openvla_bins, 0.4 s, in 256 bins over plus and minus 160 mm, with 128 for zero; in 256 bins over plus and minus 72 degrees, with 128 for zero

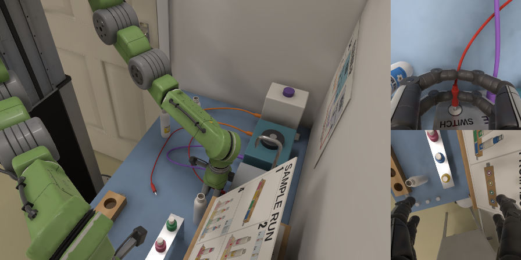R -136 299 529, 3 69 72, 80 42 -43, 126, tips 18 -74 147, 18 74 147, -18 74 147, -18 -74 147. L 61 193 970, -3 62 79, 43 -70 57, 0, tips 18 8 131, 18 -5 130, -18 -11 129, -18 10 129. Base. Camera 867, 3 -70 -71

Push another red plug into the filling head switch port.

128 128 128 128 128 128 255 128 128 128 128 128 128 128 128 128 128 128 128 130 129 128 128 128 128 0 128 128 128 128 128 128 128 128 128 128 128 128 128 128 128
